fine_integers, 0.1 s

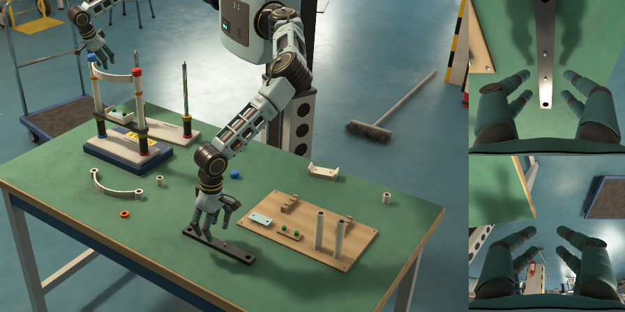R 433 -494 909, -37 -11 -92, 29 -96 -1, 29, tips 18 -23 131, 19 23 131, -19 23 131, -19 -22 131. L 457 515 797, 0 0 -100, 90 44 0, 49, tips 19 32 131, 19 -33 131, -19 -32 131, -19 32 131. Base. Camera 977 1629 1787, -40 -75 -52, -88 47 0
43338,-49396,90852,29979,4455,-6040,2945,1834,-2313,13132,1857,2252,13083,-1857,2267,13096,-1857,-2239,13070,45733,51451,79734,16589,26628,-45,4882,1871,3231,13103,1857,-3271,13089,-1857,-3181,13116,-1857,3176,13083,0,0,0

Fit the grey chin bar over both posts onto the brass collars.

43349,-49388,90854,29988,4459,-6042,2957,1833,-2309,13135,1857,2260,13078,-1857,2297,13103,-1857,-2272,13078,45675,51391,79159,16619,26612,-35,4634,1871,2990,13104,1857,-3005,13087,-1857,-2995,13118,-1857,2989,13085,-6,13,-1
